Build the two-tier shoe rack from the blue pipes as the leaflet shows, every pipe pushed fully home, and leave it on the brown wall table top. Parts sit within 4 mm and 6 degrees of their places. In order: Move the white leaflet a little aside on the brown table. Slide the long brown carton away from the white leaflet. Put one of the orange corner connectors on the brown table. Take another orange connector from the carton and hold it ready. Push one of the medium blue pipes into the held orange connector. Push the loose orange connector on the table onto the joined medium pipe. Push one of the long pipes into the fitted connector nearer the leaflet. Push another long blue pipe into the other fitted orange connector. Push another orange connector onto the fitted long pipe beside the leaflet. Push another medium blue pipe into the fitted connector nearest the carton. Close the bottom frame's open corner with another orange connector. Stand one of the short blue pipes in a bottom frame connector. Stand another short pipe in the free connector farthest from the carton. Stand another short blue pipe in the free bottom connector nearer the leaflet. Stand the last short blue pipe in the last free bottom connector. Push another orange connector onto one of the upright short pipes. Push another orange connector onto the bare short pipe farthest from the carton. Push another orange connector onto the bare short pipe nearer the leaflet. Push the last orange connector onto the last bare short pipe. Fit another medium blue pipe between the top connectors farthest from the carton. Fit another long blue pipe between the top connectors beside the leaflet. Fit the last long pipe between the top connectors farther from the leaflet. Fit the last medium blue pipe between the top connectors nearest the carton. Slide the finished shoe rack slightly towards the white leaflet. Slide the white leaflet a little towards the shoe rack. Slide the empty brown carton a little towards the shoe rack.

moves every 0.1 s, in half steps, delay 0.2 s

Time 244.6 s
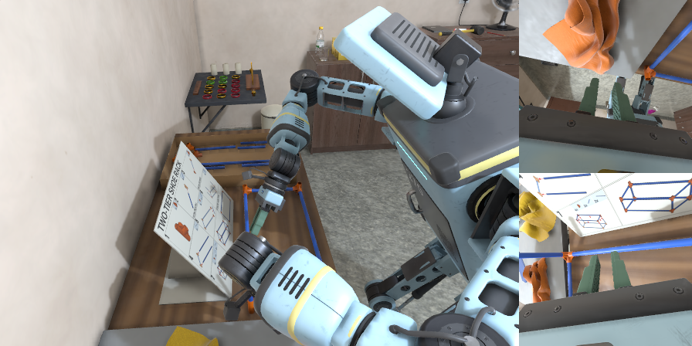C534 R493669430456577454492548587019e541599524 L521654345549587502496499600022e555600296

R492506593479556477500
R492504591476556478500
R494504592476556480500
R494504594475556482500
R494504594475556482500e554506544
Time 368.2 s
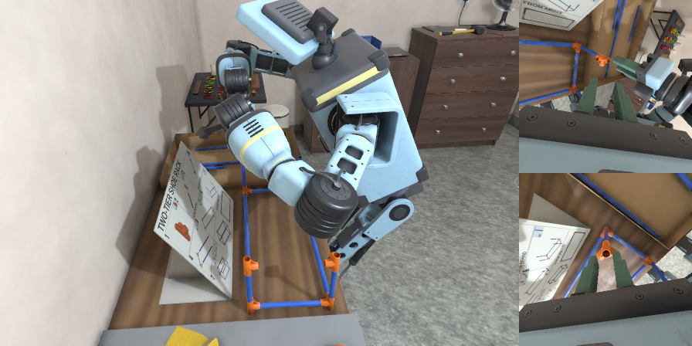C534 R483636501499600500565500576023e480582578 L484617470498571571498429571025e530601372

R500500500
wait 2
B500499500
B500495500
B501491500
B501488500
B501485500
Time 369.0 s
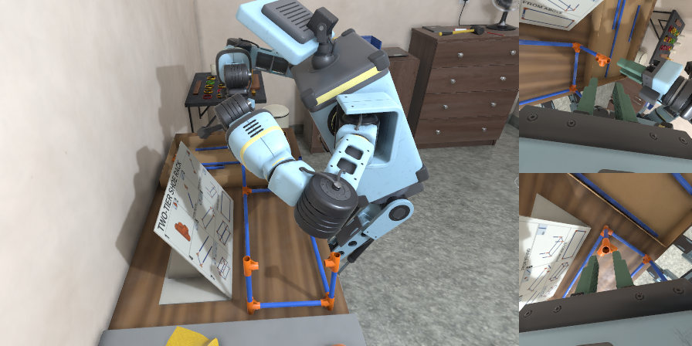C534 R483634502499600501565500576023e480581580 L484618470498570571498429570025e530601374

B501481500
B502478500
B502475500
B502473500
B502471500
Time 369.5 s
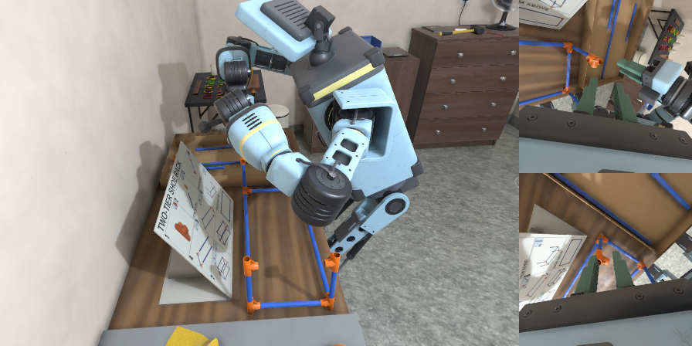C534 R482634512499600501565500576023e479581591 L483617481498571571498429571025e529601385

B502469500
B502466500
B502464500
B503464500
B503463500
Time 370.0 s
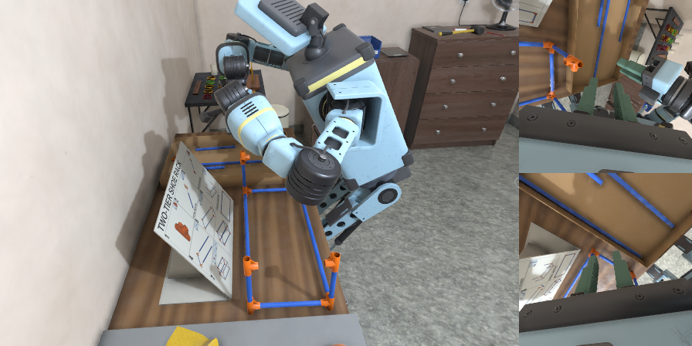C534 R481634530499600501565500576023e477581609 L481618498498571571498429571025e527601403

B503462500
B503462500
B503462500
B502462500
B502463499
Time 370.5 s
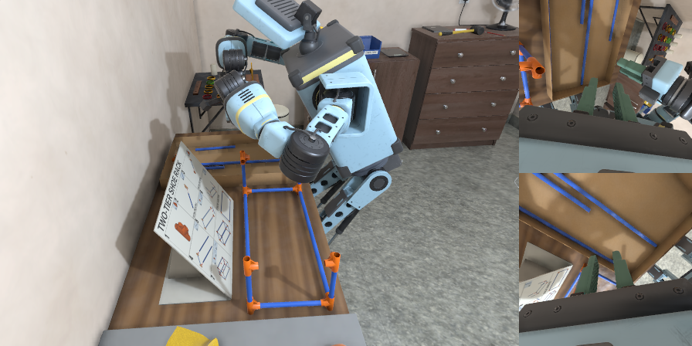C534 R479634548499600501565500576023e476581626 L479618517498571571498429571025e525601419

B502464499
B503466500
B503467500
B502469500
L500500500 B502471500
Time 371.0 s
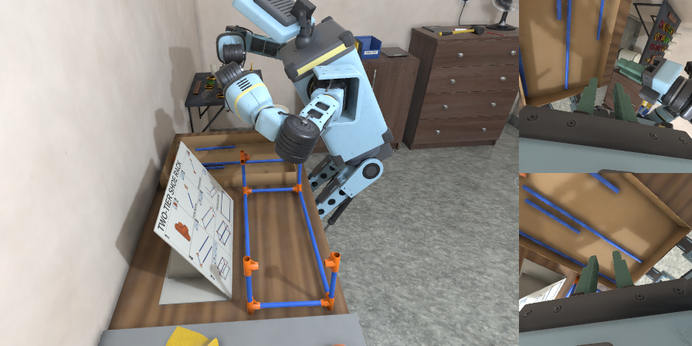C534 R476634571499600500565500576023e473581650 L477617539498571571498429571025e523601443

B502474500
B502477500
B501480500
B501482500
B501485500
